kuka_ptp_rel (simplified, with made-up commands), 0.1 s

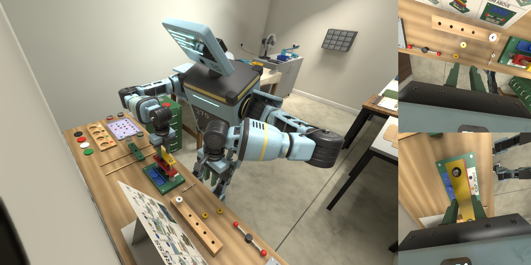R joints 106 18 -82 108 86 -97 6, 408 -22 157, 0 0 -100, -99 11 0, 31. L joints 134 59 -103 120 -78 89 -126, 417 271 220, 0 0 -100, -11 -99 0, 25. Torso joints 443. Base. Camera 804 539 761, -62 -54 -58, -68 73 5

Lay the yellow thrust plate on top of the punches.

R: PTP_REL {A1 -0.36, A2 0.09, A3 -0.26, A4 -0.01, A5 -0.43, A6 0.27, A7 -0.12}
R: GRIP(21.6)
L: PTP_REL {A1 -0.01, A2 -0.07, A3 0.00, A4 -0.03, A5 0.01, A6 0.00, A7 0.03}
